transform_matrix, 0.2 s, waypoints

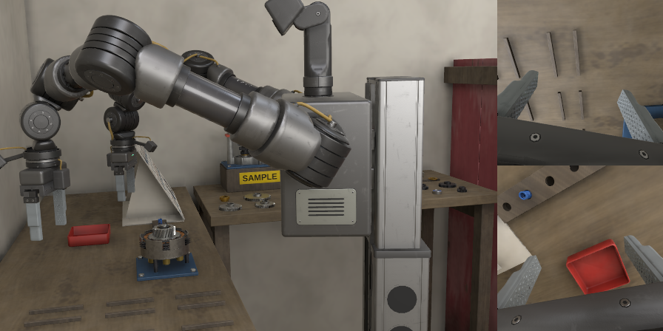R 576 -279 953, 0 0 -100, -3 100 0, 102. L 588 215 995, 0 0 -100, -3 -100 0, 97. Base. Camera 113 1276 1293, 7 -98 -17, -100 -7 -3
right matrix: -0.999 -0.034 -0.001 0.576 -0.034 0.999 0.000 -0.279 0.001 0.000 -1.000 0.953; gripper: 0.102
left matrix: 0.999 -0.034 -0.001 0.588 -0.034 -0.999 0.000 0.215 -0.001 0.000 -1.000 0.995; gripper: 0.097
base: 0.000 0.000 0.000

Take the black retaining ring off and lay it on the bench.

right matrix: -0.987 -0.164 -0.001 0.572 -0.164 0.987 -0.001 -0.275 0.001 0.000 -1.000 0.956; gripper: 0.066
left matrix: 0.986 -0.164 -0.001 0.572 -0.164 -0.986 0.000 0.184 -0.001 0.000 -1.000 0.993; gripper: 0.057
